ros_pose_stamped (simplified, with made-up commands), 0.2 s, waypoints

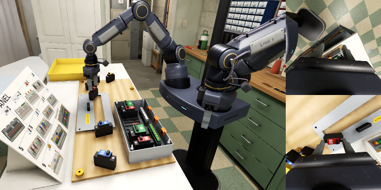R 545 -305 100, -1 1 -100, 66 75 0, 60. L 319 303 183, 0 0 -100, 82 57 1, 60. Base. Camera 792 628 532, -47 -75 -45, -86 51 6
right_pose: {position: {x: 0.5445, y: -0.3048, z: 0.1004}, orientation: {x: -0.355, y: -0.935, z: -0.002, w: 0.004}}
right_gripper: {position: 0.0597}
left_pose: {position: {x: 0.3193, y: 0.3026, z: 0.1833}, orientation: {x: 0.463, y: 0.886, z: 0.003, w: 0.001}}
left_gripper: {position: 0.0602}
base: {forward: 0.0000, left: 0.0000, turn_left: 0.000}

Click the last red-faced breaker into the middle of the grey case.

right_pose: {position: {x: 0.5443, y: -0.3047, z: 0.0866}, orientation: {x: -0.355, y: -0.935, z: -0.002, w: 0.003}}
left_pose: {position: {x: 0.3195, y: 0.3024, z: 0.1833}, orientation: {x: 0.463, y: 0.886, z: 0.003, w: 0.001}}
